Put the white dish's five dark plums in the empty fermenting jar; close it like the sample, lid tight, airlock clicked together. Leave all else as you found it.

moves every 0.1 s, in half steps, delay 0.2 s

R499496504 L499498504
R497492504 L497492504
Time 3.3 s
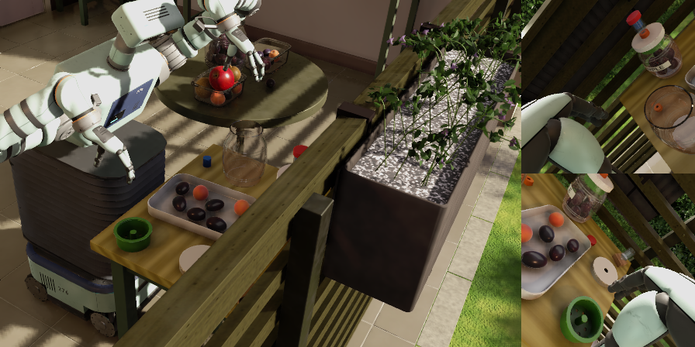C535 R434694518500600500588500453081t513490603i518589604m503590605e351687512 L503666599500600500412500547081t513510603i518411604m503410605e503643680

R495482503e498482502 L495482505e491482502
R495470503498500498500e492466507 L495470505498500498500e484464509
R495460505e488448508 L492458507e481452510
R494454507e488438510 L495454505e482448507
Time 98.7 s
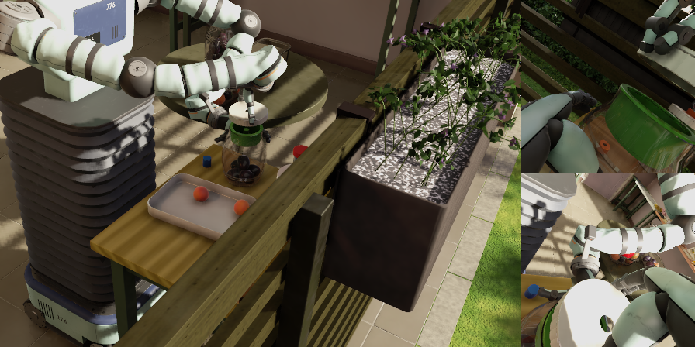C535 R508684576499600500473500596081t512483600i518592603m503591605e447645542 L508708580520517404402500480081t512531589i518390590m503389591e503659667

hold
hold
hold
Rt500516504i498482505
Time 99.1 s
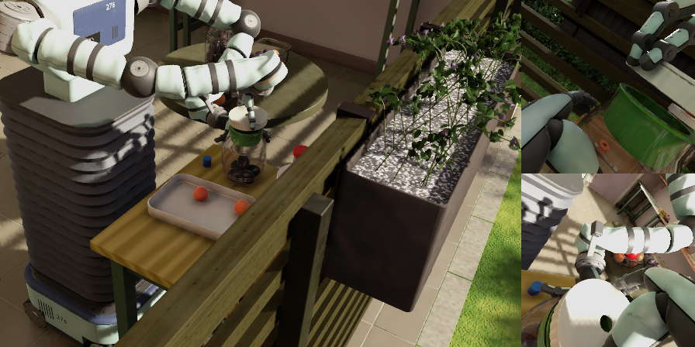C535 R508686576500600500472500596081t512483600i518592603m503591605e447646542 L508708580520517404402500480081t512531589i518390590m503389591e503659667

R495496497
hold
hold
hold
R493508503500500502500
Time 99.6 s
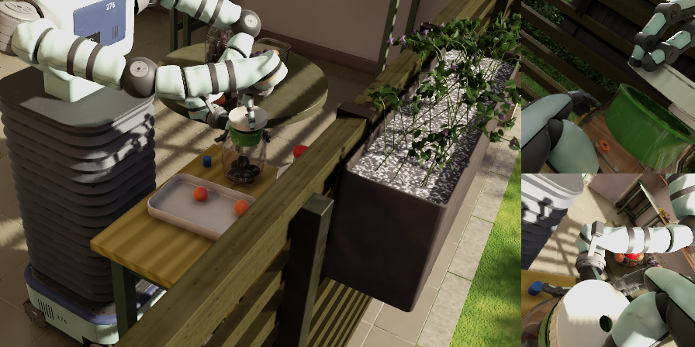C535 R508686576500600500472500596081t513483600i518592603m503591605e446646542 L508708580520517404402500480081t512531589i518390590m503389591e503659667

R491516502
R494516501
R494514501498500500500
R494512501
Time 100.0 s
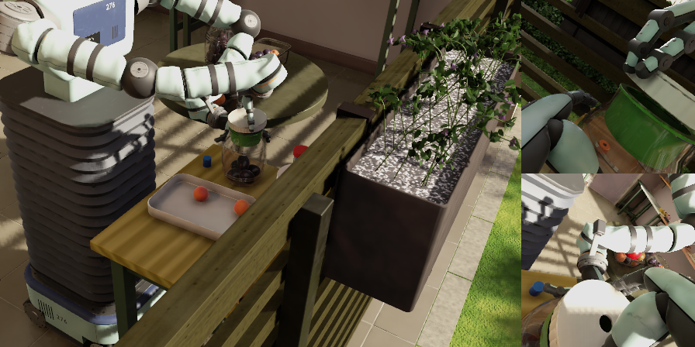C535 R508688576499600500472500596081t513483600i518592603m503591605e446647543 L508708580520517404402500480081t512531589i518390590m503389591e503659667

R496512499
R496512499
R496510499
R496510499
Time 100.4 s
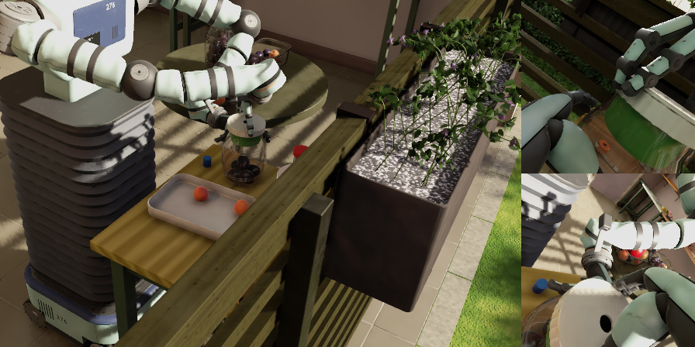C535 R508691577499600499472501596081t513482600i518592603m503590605e446648544 L508708580520517404402500480081t512531589i518390590m503389591e503658667

hold
hold
hold
R496502497t499516504
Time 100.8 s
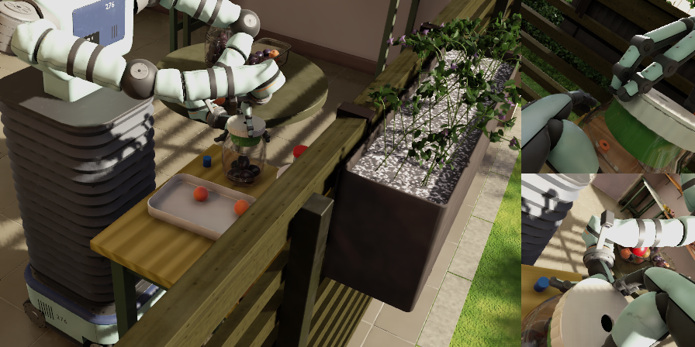C535 R508692577500600497472503596081t513482600i518592603m503590605e446648544 L508708580520517404402500480081t512531589i518390590m503389591e503659666

R499498496
R498498498
R497496504
R493494505
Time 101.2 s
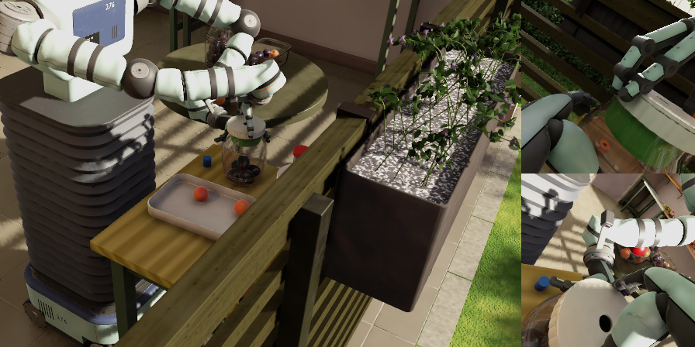C535 R508692576499600498472502596081t514482600i518592603m503590605e446648544 L508708580520517404402500480081t512531589i518390590m503389591e503659667

R491494504
R490496500t497515503m501490501
R490496498
R493498494
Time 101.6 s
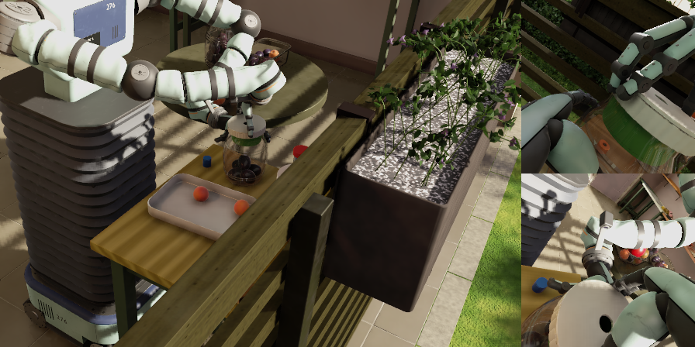C535 R507692577499600499472501596081t513482600i518592603m503590605e446649543 L508708580520517404402500480081t512531589i518390590m503389591e503659667

hold
R497496495
R499496496
hold
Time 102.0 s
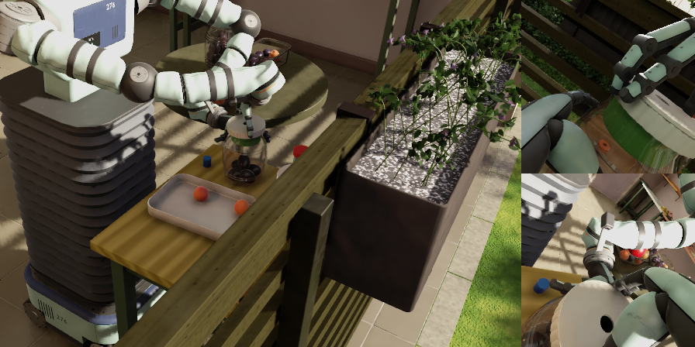C535 R507692576499600499472501596081t512483600i518592603m503590605e446649543 L508708580520517404402500480081t512531589i518390590m503389591e503659667

R500498500
R498502502
R494504501500500500500
R494502501
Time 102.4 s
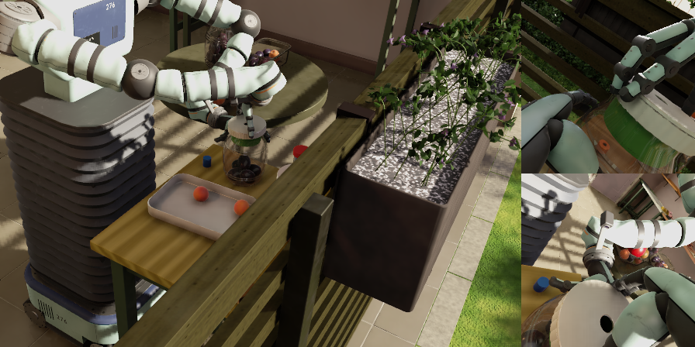C535 R508692576499600499472501596081t512483600i518592603m503590605e446648544 L508708580520517404402500480081t512531589i518390590m503389591e503659667

hold
Rt500514504
hold
R494502499500504500500 Lt500498503i500502502m500503503
R496502499500520500500 Lt500492507i500508506m500508507
R496502499498540500500 Lt501492507i500503502m500503502
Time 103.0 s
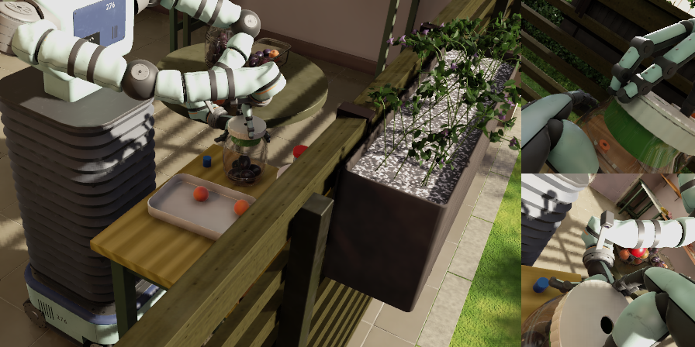C535 R508693577499600499472500596081t512482600i518591603m503590605e446649544 L508708580520517404402500480081t512531589i518390590m503389591e503659667

R496502499498566500500 Lt500495504i500503502m500501500
R498502498500586500500 Lt500502499i500503503m500504503
R498504498500592500500 Lt500506495i500503503
R498504500500594498500t502515504 Li500504503
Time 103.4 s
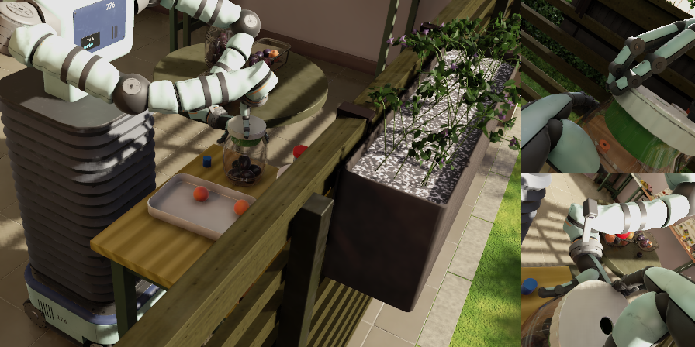C535 R508693577498600499510502600081t511482600i518591603m503590605e439658531 L508708580520517403402500480081t513524595i518395594m503394594e503659667

R500504500500596498500 Lt500498501m500501500
R500504500500596500500 Lt500490507i500506503m500502500
R500504500500594500500e487514493 Lt500496503i500502501m500502501
R500504500500594500500 Lt500498502
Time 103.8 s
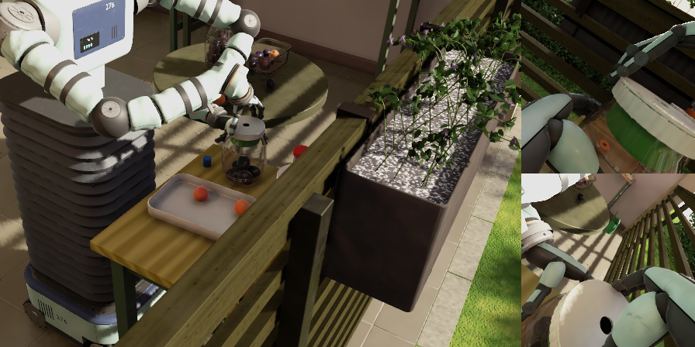C535 R508693577498600500573501569081t513482600i518591603m503590605e432663522 L507708580520517404402500480081t513527593i518400597m503398598e503658667

R498504498500594500500 Lt500501499i500501500m500499500
R498504498500596500500 Lt500497501i500503501m500501500
R498504498500596500500 Lt500495502i500504502m500502501
R498504498500594500500 Lt500500501i500498499m500501501
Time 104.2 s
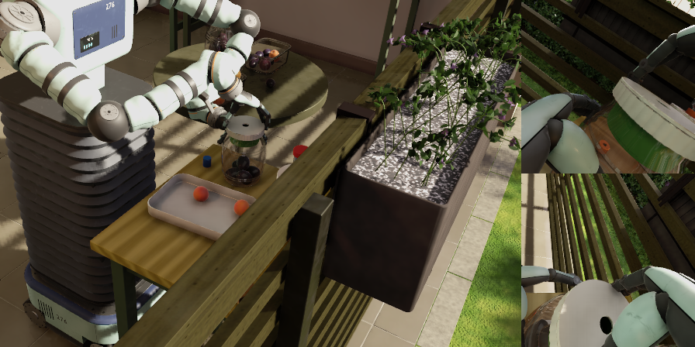C535 R509693576499600502600501505081t513482600i518591603m503590605e433665526 L508708580520517404402500480081t513523596i518403598m503399598e503658667

R498504500498594502500 Lt500497502i500498499
R496504499498592502500e523510587 Lt500490504i500503501m500502500
R496504499500580500500e523488564 Lt500499500i500498500m500499500
R496502501500562500500e525470538 Lt500501500m500499500
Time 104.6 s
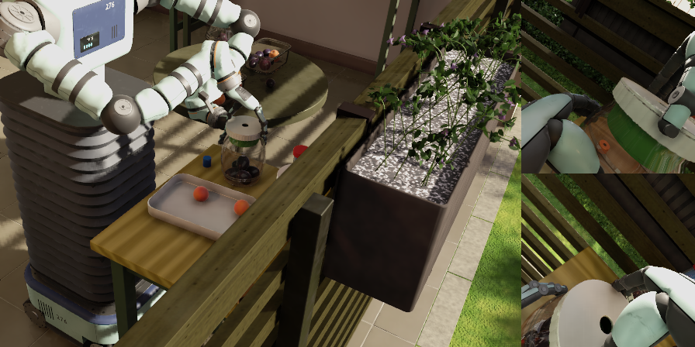C535 R509693576500600502579501438081t513482600i518591603m503590605e438667542 L507708580520517404402500480081t513521598i518402598m503401599e503659667

R496502501500534502500
R496502501500512502500
hold
Rt499514503
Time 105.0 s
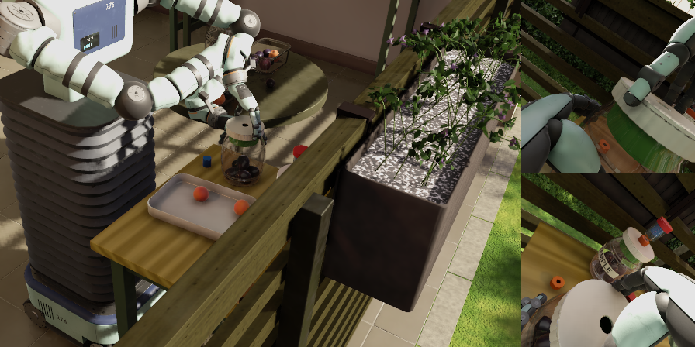C535 R509693576501600501551501414081t513482600i518592603m503590605e441663547 L508708580520517403402500480081t513521598i518400598m503400599e503658667

R496502501500500500500t498510503i499488504m501492501
R496496501500498500500t500503501i500496501m500497500e504490493
R496490501500492500500t500499500i500501500m500501500e506482483
R496484501502472500500t500499499i500501499m500501499e502478464
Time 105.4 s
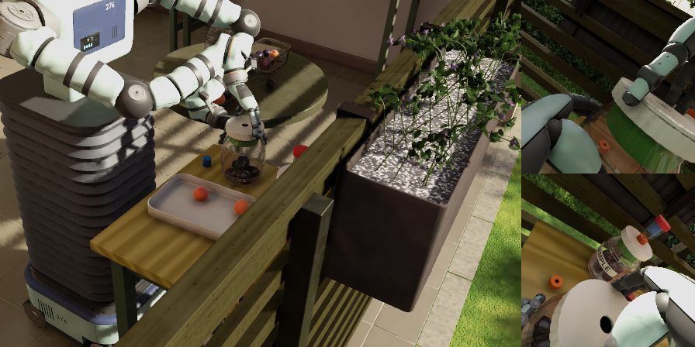C535 R509693576501600501551500414081t513482600i518592603m503590605e441662546 L508708580519517403402500480081t513521598i518400598m503400599e503658667

R496478501500450500500t500498499i500502499m500502499e495482448 Lt500499500
R496480501500424500500t498498498i500503498m500502498e486488432
R495488503502402500500t499496497i500509495m500507496e476494421
R496494501500394500500t499494495i500511492m500510493e469496424
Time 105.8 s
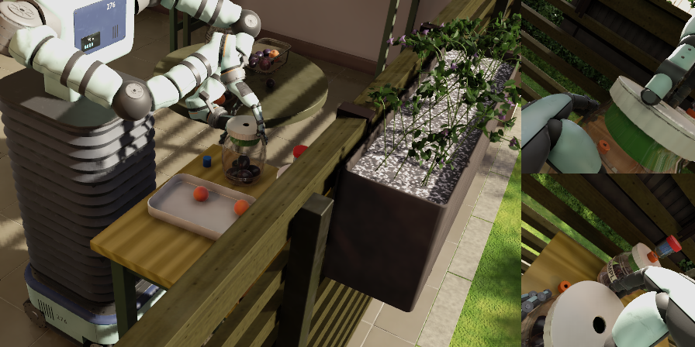C535 R509690576500600501579501439081t513480599i518592603m503593604e440659535 L508708580520517404402500480081t513521598i518400598m503399599e503658667

R498496502500394500500t498497497i500510493
R496498501502392500500t500499499i500505496m500505497 Lm501501501
R496496501502392498500i500502498 Lm501502501
R496496501502394498500t501501501
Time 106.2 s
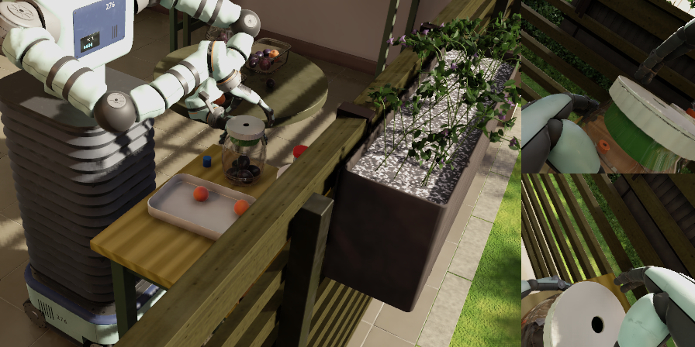C535 R509690577498600500599502515081t512475595i518602596m503602597e434658521 L508708580520517404402500480081t513521597i518400598m503399599e503658667

R494496499502394500500
R494496499502394500500
R496496499502394500500
R496500499502394500500
